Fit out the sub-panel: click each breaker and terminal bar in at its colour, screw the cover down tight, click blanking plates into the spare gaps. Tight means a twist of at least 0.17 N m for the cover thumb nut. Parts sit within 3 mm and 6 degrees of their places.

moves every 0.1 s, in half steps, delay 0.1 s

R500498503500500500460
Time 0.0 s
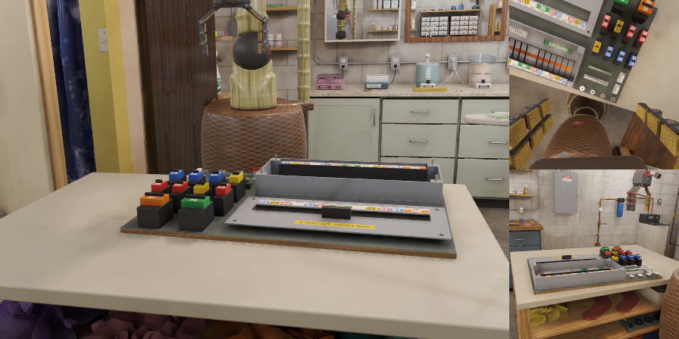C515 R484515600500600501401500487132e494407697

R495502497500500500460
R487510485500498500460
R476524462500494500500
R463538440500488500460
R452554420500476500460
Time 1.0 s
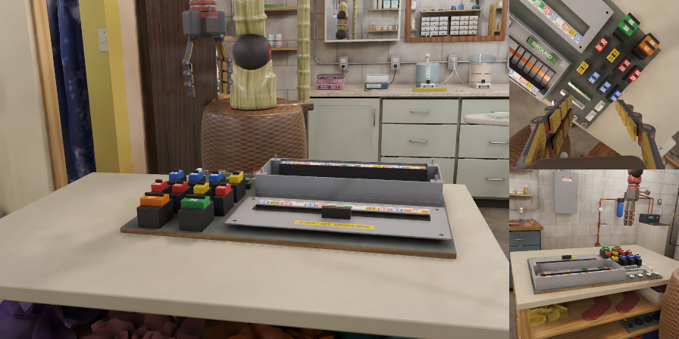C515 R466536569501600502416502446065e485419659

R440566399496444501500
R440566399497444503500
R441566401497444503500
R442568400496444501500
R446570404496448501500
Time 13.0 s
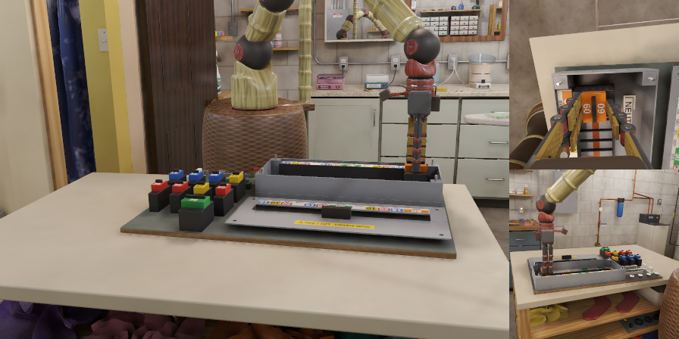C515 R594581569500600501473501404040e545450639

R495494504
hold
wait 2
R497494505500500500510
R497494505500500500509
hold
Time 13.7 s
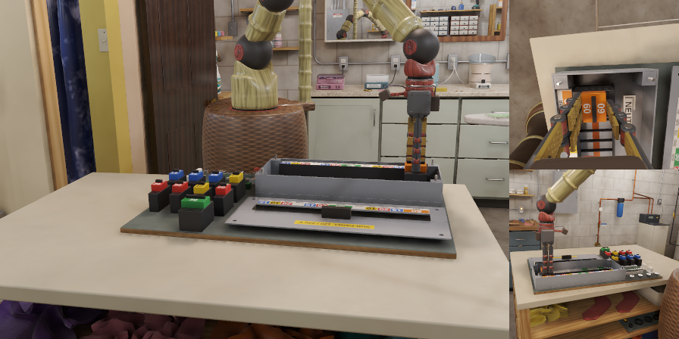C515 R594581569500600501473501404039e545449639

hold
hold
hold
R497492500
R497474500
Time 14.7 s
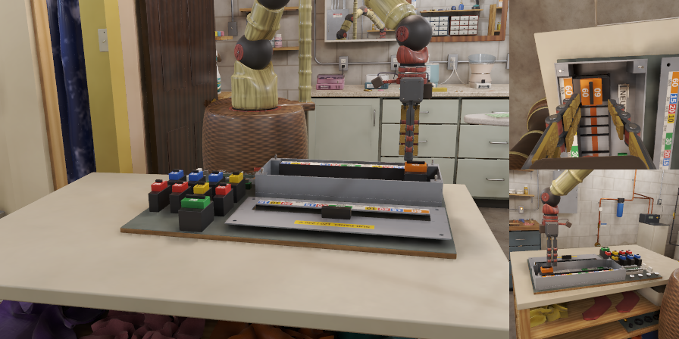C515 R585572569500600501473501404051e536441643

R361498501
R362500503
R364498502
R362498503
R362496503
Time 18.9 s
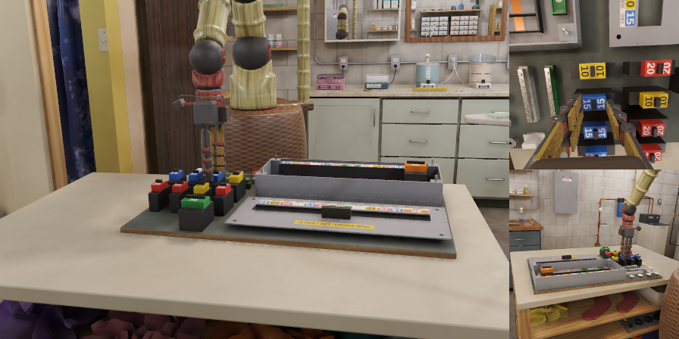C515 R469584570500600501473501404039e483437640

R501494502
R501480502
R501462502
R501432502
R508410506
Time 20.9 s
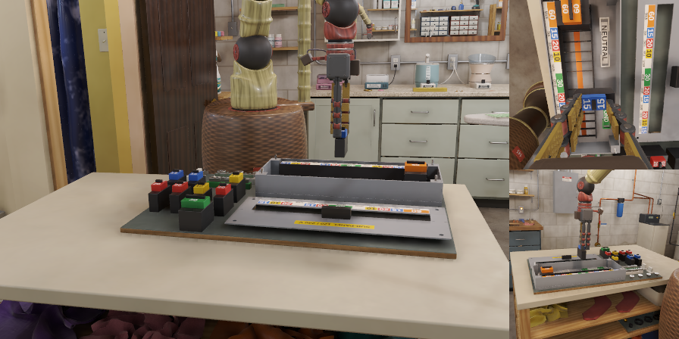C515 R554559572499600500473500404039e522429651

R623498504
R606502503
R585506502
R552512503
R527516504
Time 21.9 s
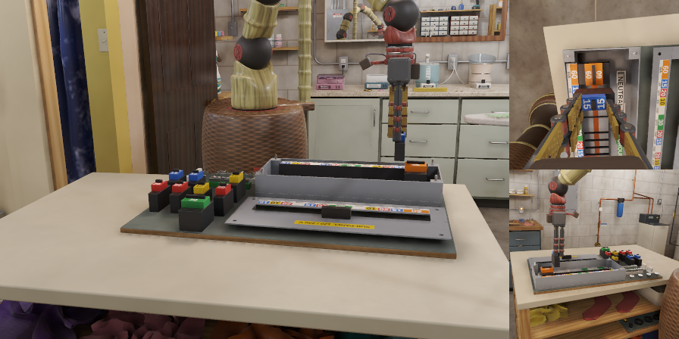C515 R583562572500600500473500404039e535436648

R497496503
R494496502
hold
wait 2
R498510501498498501500
R500524500497498503500
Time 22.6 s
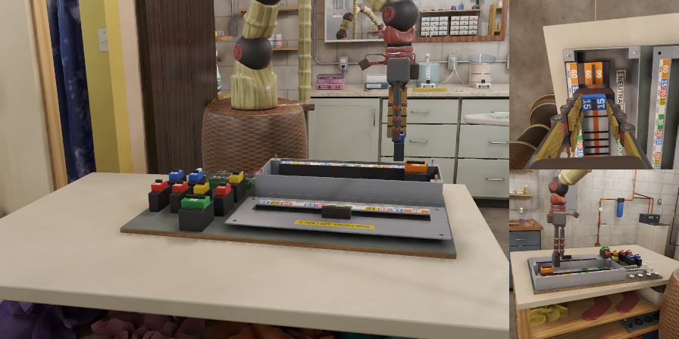C515 R583563572500600500473500404039e535436648

R498540501497500503500
R498544501496500501500
R497546505496500501500
R498542507
R498534504
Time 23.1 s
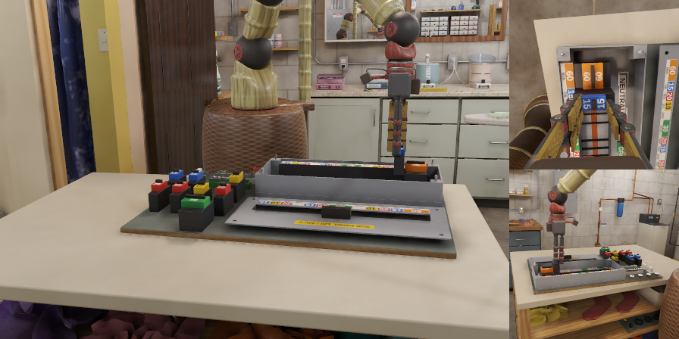C515 R583574572498600497474497404039e538441645

R498526501
R497520500503500497500
R496516498505500496509
R496518498506500498500
R497518500
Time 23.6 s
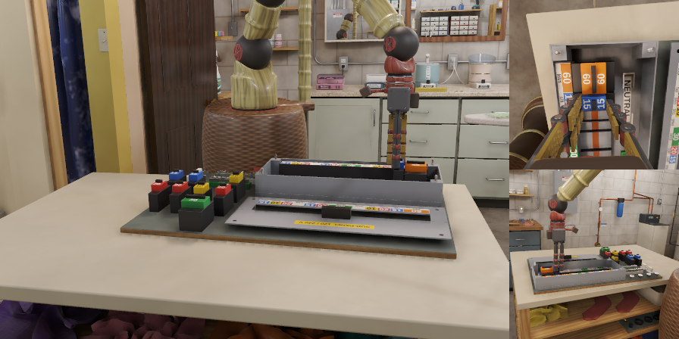C515 R583581572499600499473499404039e539445642

R497524503
R497532505
R497534503
R497538503
R497536503
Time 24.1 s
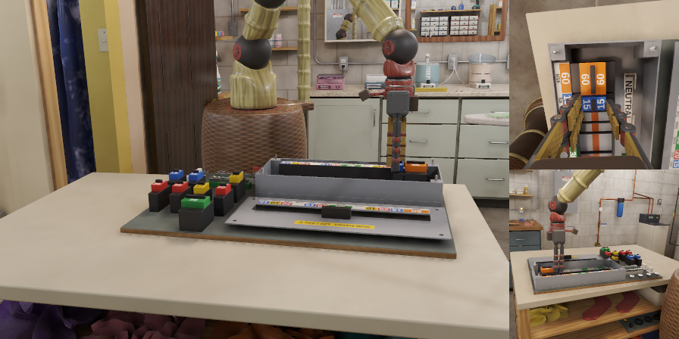C515 R583581572500600501474500404040e539447640

R497532503
R497518503
R497502503
R498494501
R497490503499500498510
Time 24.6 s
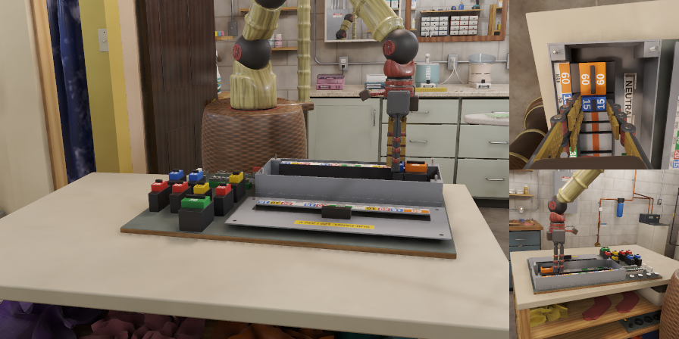C515 R583581572499600501474501404040e539446641

R498488501499500498509
hold
hold
hold
hold
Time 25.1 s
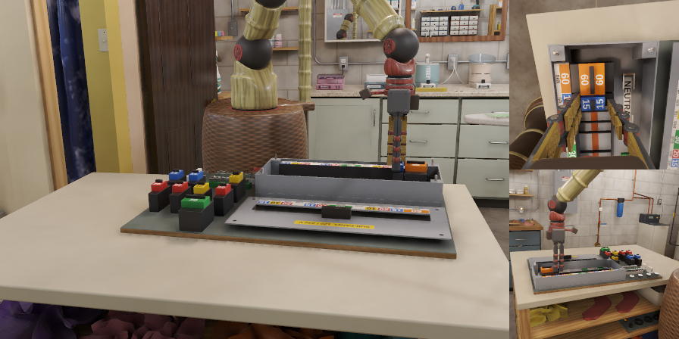C515 R583580572500600501474500404049e539445641

hold
hold
R497480503
R493464501500500500503
R469452494
R437456487
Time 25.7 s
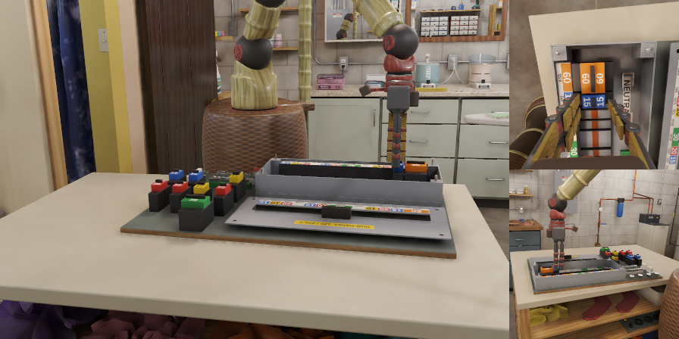C515 R582576572500600500474500404049e537442643

R400470474
R377486467
R366498463
R367498465
R367498465
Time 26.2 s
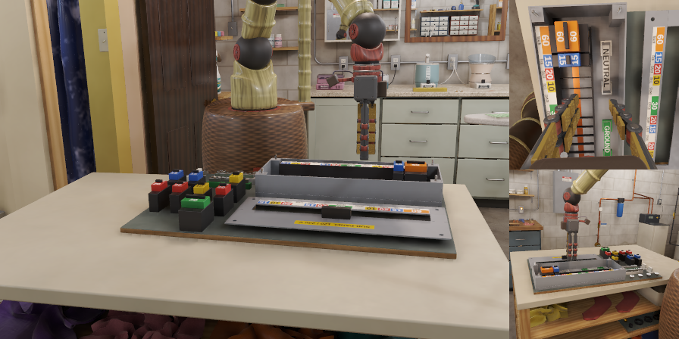C515 R556572564500600501474501404052e522438641

R368496467
R365498466
R365498466
R364500465
R367498465
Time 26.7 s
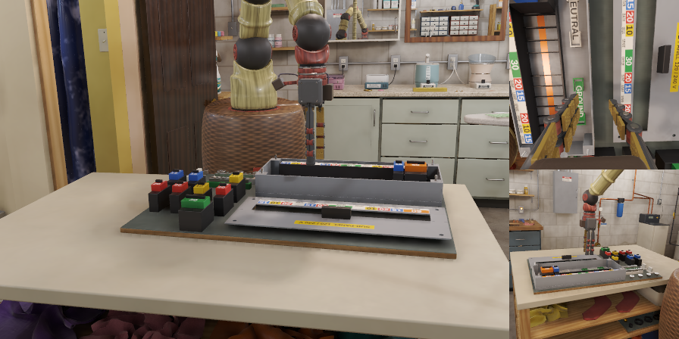C515 R523572555501600501474501404052e507438637

R367498465
R367496465
R368498467
R377496467
R395502473
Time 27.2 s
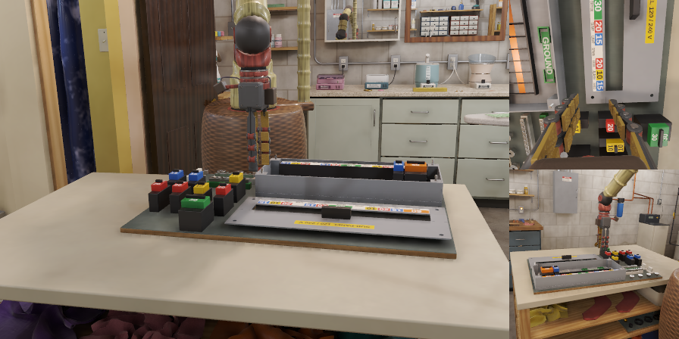C515 R490572546501600501474501404052e491442632

R417508478
R447514487
R474516493
R492510499
hold
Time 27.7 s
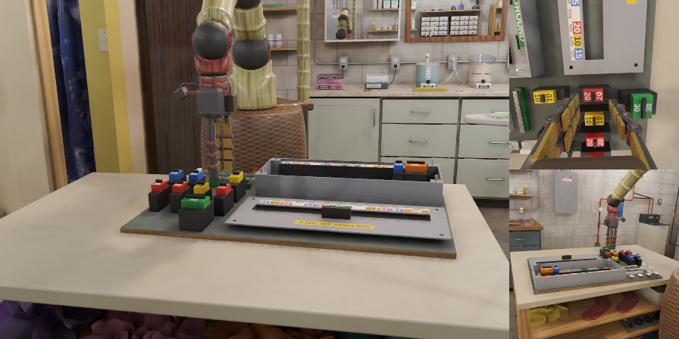C515 R475575542501600501474501404052e485446628

R503496503
hold
hold
hold
hold
R504496502
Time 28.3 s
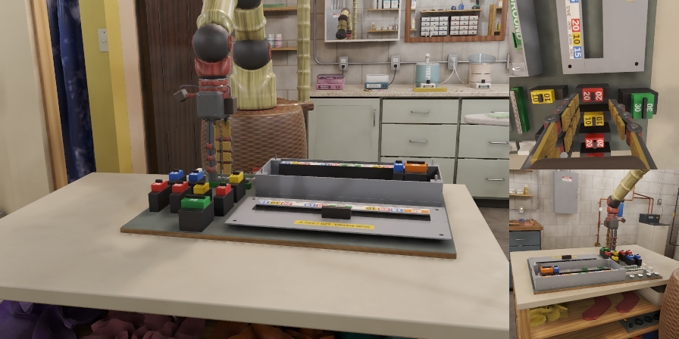C515 R475576542500600501474501404052e485446628

hold
hold
hold
R500506503
R501516504
R503530503
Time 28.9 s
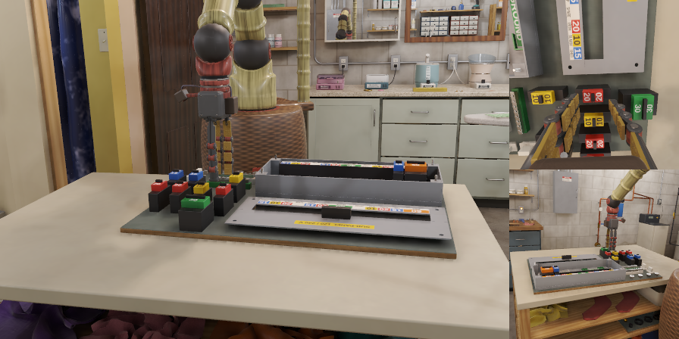C515 R475577542500600501474501404052e485447628

R503534503500500500483
R503532503
R501520504500500500478
R500506503
hold
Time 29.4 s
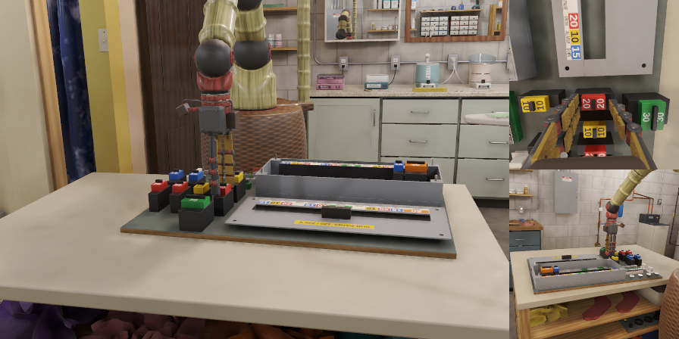C515 R475584542500600501474501404048e485450625

hold
R501496502
hold
hold
hold
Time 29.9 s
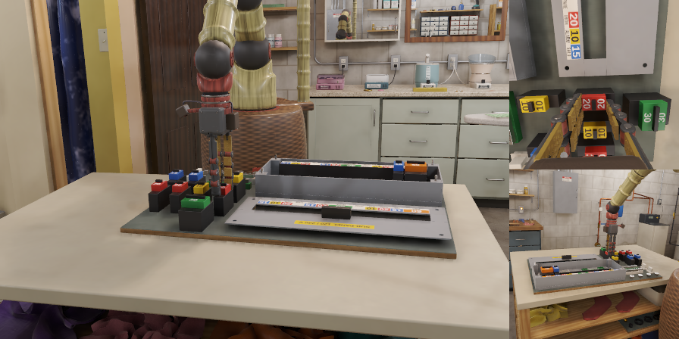C515 R475584542500600501474501404039e485450625

R501494502
R501480502
R504462505
R518438509
R538422515
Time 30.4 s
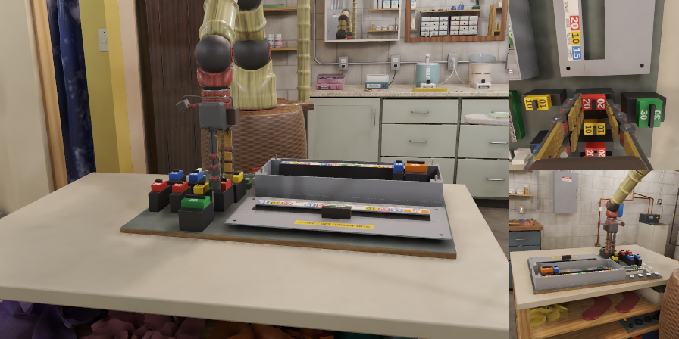C515 R476578543500600501474501404038e486447628

R570420525
R598430533500500500500
R619450539
R625464541
R628478542
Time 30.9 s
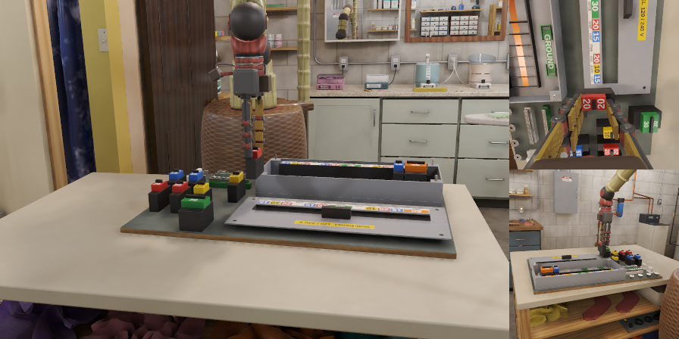C515 R500564550499600500473500404038e498435638

R628484542
R627490543
R627494543
R627496543
R625496541
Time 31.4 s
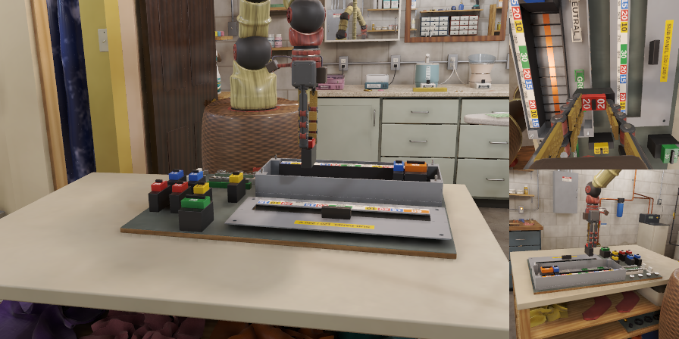C515 R532562560499600500473500404038e512432644

R625496541
R625496541
R621496540
R613498539
R598498533
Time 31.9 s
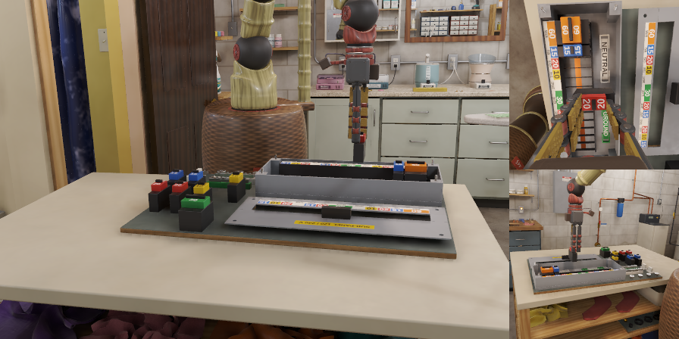C515 R563562570499600500473500404038e525433648

R578498529
R552498519
R531502513
R512502505
hold
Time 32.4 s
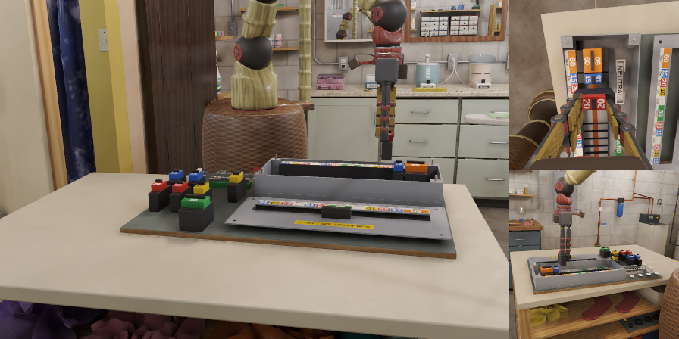C515 R576563574499600501473500404038e531434649

R498496501
hold
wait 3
R494494502
hold
hold
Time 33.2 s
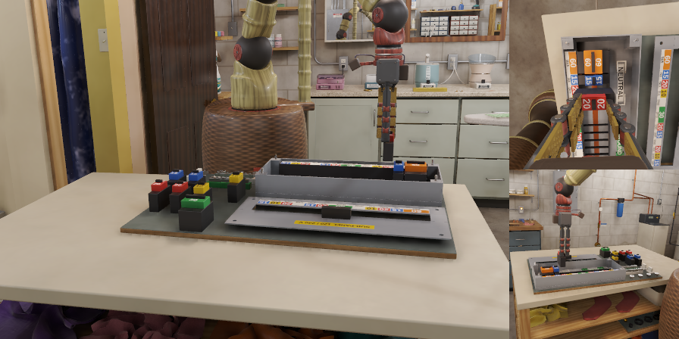C515 R576563574499600501473500404038e531434649

hold
hold
R498510501497500500500
R498524501
R498540504496500501500
R500544503496500501500
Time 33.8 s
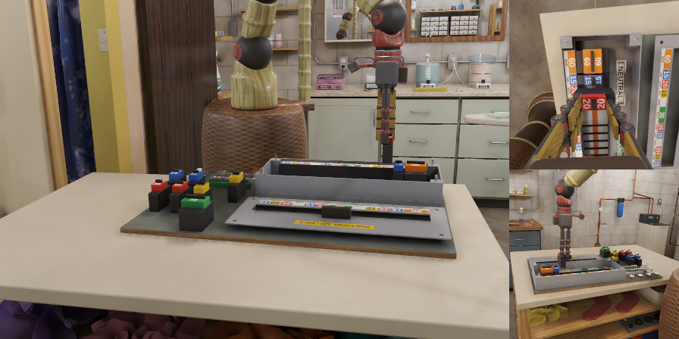C515 R576565574499600500473499404038e532435649

R499546506496500501500
R498542504
R498534504
R497526503
R497518500502500499500
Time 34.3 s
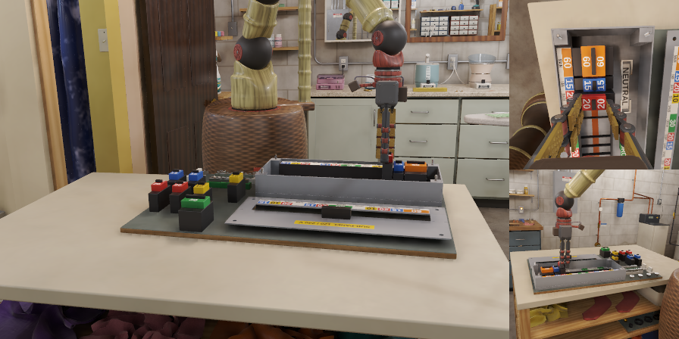C515 R576578574499600497473497404038e535440646

R496516498506500498510
R496518498
R497518500504500499500
R498522501
R497528503500500500497
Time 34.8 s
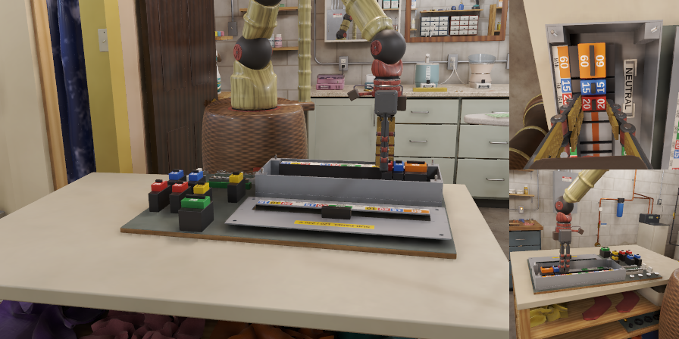C515 R576581574500600501473501404042e535444642

R498534504
R498536504
R498534504
R498530504
R498516504
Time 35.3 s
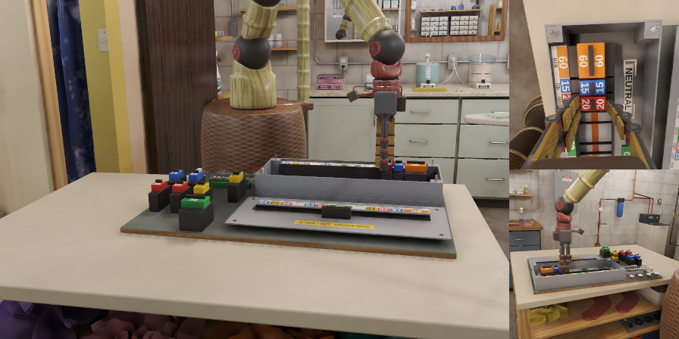C515 R576581573500600501473501404044e536445641

R500502503
R498496501
R498492501500500500509
R498490501499500498500
hold
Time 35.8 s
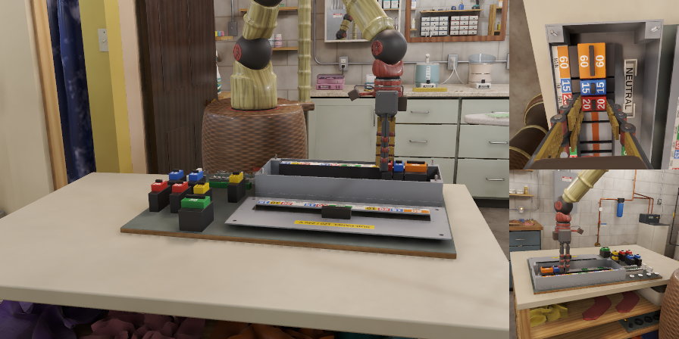C515 R576581574499600501473501404039e536444642

hold
hold
hold
hold
hold
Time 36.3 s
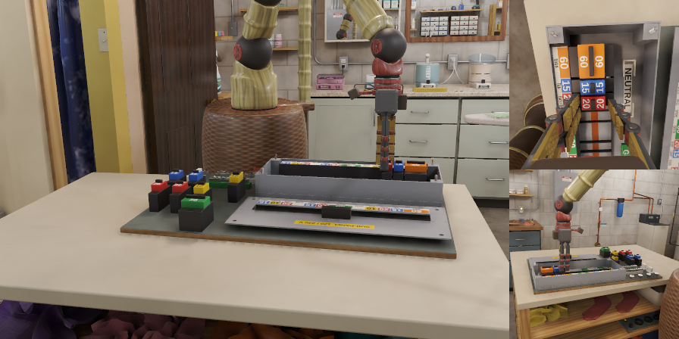C515 R576580574500600501473500404048e535443643

hold
R497480503
R494466502500500500503
R472452500
R439456499
R404468494
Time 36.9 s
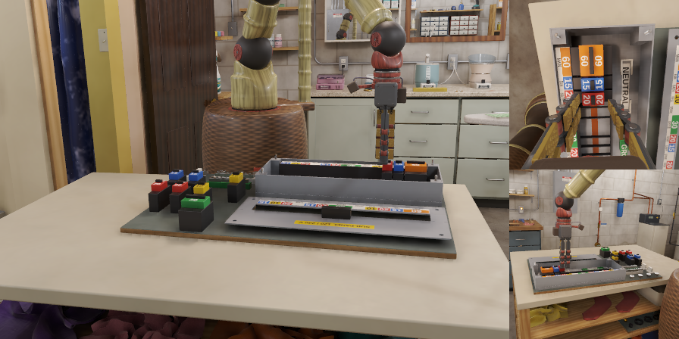C515 R573574574500600501473500404049e531438646

R380486490
R367498491
R365498490
R365496490
R365496490
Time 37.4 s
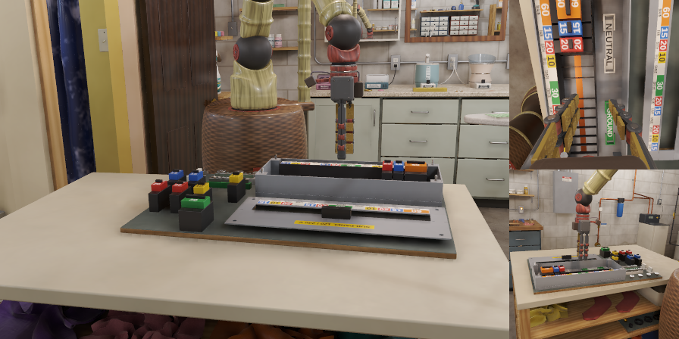C515 R543572571501600501473501404052e515433647

R366498492
R365498490
R365498490
R366498492
R370498491
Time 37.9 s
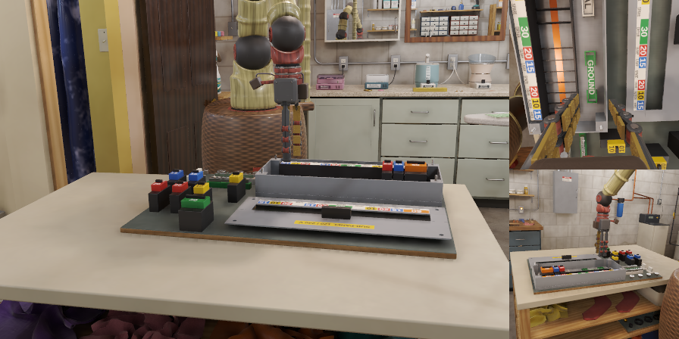C515 R510572569501600501473501404052e500432646

R377498490
R394502492
R417508494500502503500
R446516498
R473516499
